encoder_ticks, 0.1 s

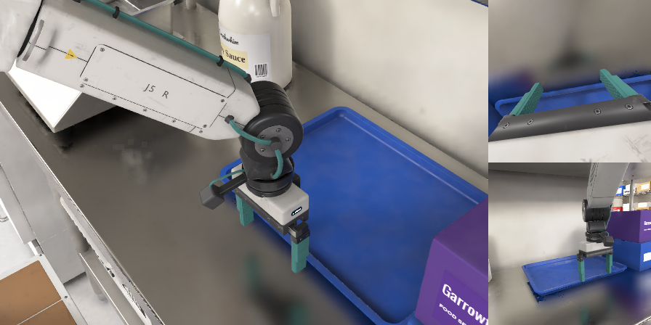R joints 114 20 108 0 52 -25, 15 -535 955, 0 0 -100, 100 3 0, 110. Camera -429 -210 1607, 62 -41 -67, -59 -80 -7
3341,2276,3275,2049,2643,1761,110

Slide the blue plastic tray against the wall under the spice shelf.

3341,2279,3277,2048,2638,1785,110
